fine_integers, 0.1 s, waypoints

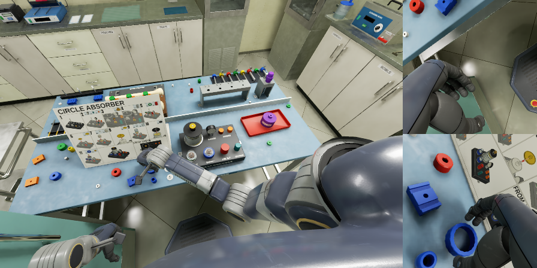R 444 122 32, 0 0 -100, 77 64 0, 58, tips 14 10 124, 24 83 125, 6 83 126, -10 40 61, -22 40 56. L 157 253 93, -47 0 -88, -88 0 47, 40, tips 15 -19 124, 21 -74 125, 4 -74 126, -12 -75 122, -27 -77 109. Base. Head -18 56. Camera 99 -21 738, 53 -17 -83, -31 -95 0
44360,12185,3236,-13306,-28452,19,5800,1440,1036,12425,2398,8331,12532,621,8340,12559,-1000,4021,6145,-2183,3995,5557,15742,25292,9315,19512,-19469,-4832,3986,1513,-1939,12447,2093,-7449,12543,415,-7402,12555,-1238,-7515,12170,-2745,-7730,10907,0,0,0,-3191,9828

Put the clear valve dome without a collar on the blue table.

44268,11076,6068,-13179,-28523,1,5812,1446,1083,12429,2399,8369,12534,617,8338,12566,-1010,4096,6251,-2096,3960,5870,15779,25284,9312,19516,-19470,-4835,3960,1526,-1883,12461,2091,-7389,12588,414,-7396,12558,-1242,-7509,12168,-2739,-7715,10908,44,5,2,-3176,9759
